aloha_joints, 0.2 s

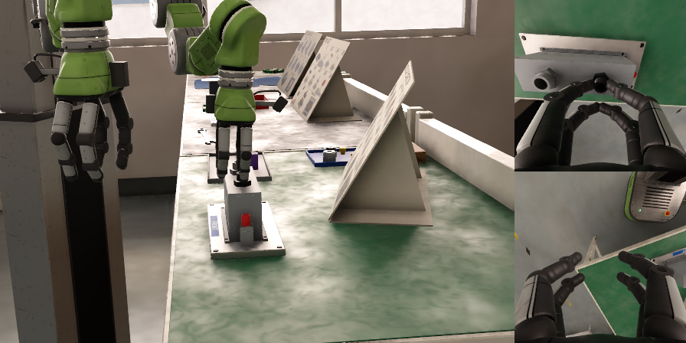R joints 49 -37 96 51 123 144 -23, 316 -471 207, 0 1 -100, -11 99 1, 52, tips 18 -34 147, 18 34 146, -18 34 147, -18 -33 146. L joints -48 5 40 63 59 -141 -137, 368 -156 122, -7 -3 -100, 48 -88 -1, 13, tips 20 14 147, 18 -15 147, -18 -5 143, -18 5 142. Torso joints 788. Base. Camera 843 -1200 412, -37 90 -24, 93 37 -3
[-0.846, 0.084, 0.702, 1.101, 1.028, -2.455, -2.389, 0.11, 0.020, 0.014, 0.147, 0.018, -0.015, 0.147, -0.018, -0.005, 0.143, -0.018, 0.005, 0.142, 0.859, -0.644, 1.681, 0.895, 2.147, 2.516, -0.398, 0.41, 0.018, -0.034, 0.147, 0.018, 0.034, 0.146, -0.018, 0.034, 0.147, -0.018, -0.033, 0.146, 0.788, 0.000, 0.000, 0.000]

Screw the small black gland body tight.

[-0.847, 0.081, 0.695, 1.113, 1.021, -2.450, -2.415, 0.00, 0.020, 0.012, 0.146, 0.019, -0.010, 0.145, -0.018, -0.003, 0.141, -0.018, 0.002, 0.141, 0.858, -0.643, 1.681, 0.894, 2.147, 2.516, -0.397, 0.41, 0.018, -0.034, 0.147, 0.018, 0.034, 0.147, -0.018, 0.034, 0.147, -0.018, -0.034, 0.146, 0.788, 0.000, 0.000, 0.000]
